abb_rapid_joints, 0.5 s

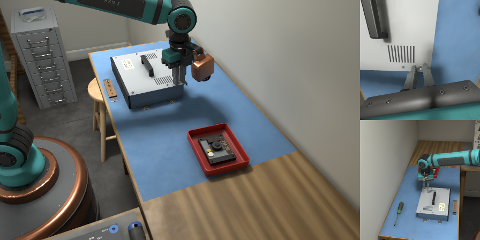R joints 24 4 102 0 73 60, 640 -256 70, 0 0 -100, 99 10 0, 16. Camera 195 -957 633, 40 62 -67, 85 -52 3
MoveAbsJ [23.9,4.5,102.1,0.1,73.1,60.1], vmax, fine, tool0;
g_MoveTo 16.0;

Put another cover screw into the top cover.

MoveAbsJ [24.2,-1.2,106.8,0.1,74.2,58.4], vmax, fine, tool0;
